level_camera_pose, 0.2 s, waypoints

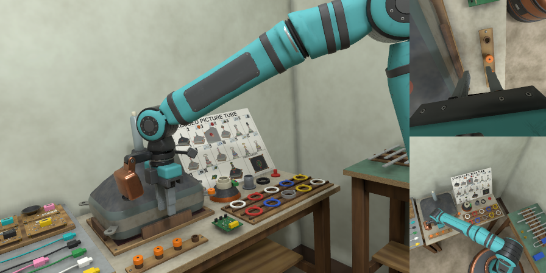R -134 331 752, -3 100 -2, 63 1 -78, 36. Camera 433, -2 20 98, 99 10 0
R466583438497600498563501422036

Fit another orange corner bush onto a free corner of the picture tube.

R457587425498600499564500423036
